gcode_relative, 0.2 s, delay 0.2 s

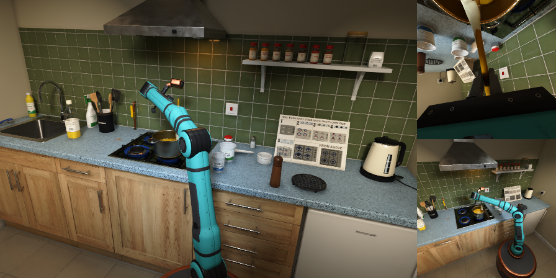R 463 555 298, 71 -37 -60, 43 90 -5, 13. Base. Camera -687 -525 720, 75 56 -36, 60 -80 3

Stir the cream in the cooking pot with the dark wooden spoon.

G91 G1 X-5.8 Y23.3 Z-1.9 A3.9 B1.1 C-0.5 S0.2
